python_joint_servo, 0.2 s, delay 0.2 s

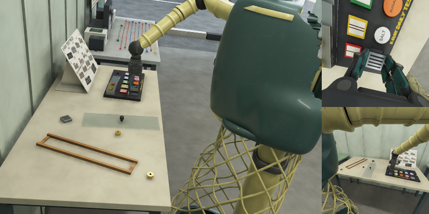R joints 98 41 48 100 -84 -54 -62, 703 -234 66, -8 3 -100, -90 -43 6, 43. Torso joints 846. Base. Camera -65 1193 835, 33 -81 -48, -89 -44 13
arm.servo_j([1.711, 0.710, 0.838, 1.742, -1.464, -0.946, -1.086])
arm.gripper.move(0.043)
torso.move(0.846)
base.move(0.000, 0.000, 0.000)

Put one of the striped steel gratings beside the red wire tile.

arm.servo_j([1.701, 0.702, 0.831, 1.738, -1.470, -0.933, -1.079])
arm.gripper.move(0.031)
